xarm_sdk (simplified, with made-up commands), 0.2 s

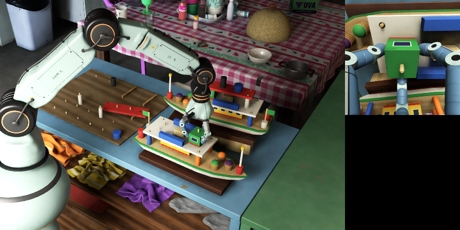R 392 -424 163, 0 0 -100, 51 86 0, 52, tips 0 -35 146, 30 17 146, -29 16 146. Base. Camera -726 -1010 1124, 70 43 -57, 54 -84 3
arm.set_servo_cartesian([391.5, -424.2, 163.5, -179.8, -0.1, 149.2])
arm.set_gripper_position(313)
arm.move_thumb(0.0, -35.2, 146.4)
arm.move_index(29.7, 16.7, 146.2)
arm.move_middle(-29.3, 15.7, 146.1)
base.move(0.0, 0.0, 0.0)

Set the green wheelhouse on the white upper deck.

arm.set_servo_cartesian([391.5, -424.3, 163.2, -179.8, -0.1, 149.2])
arm.set_gripper_position(357)
arm.move_thumb(0.0, -38.3, 146.2)
arm.move_index(32.9, 18.2, 146.2)
arm.move_middle(-32.7, 17.4, 146.0)
base.move(-0.1, 0.0, 0.0)
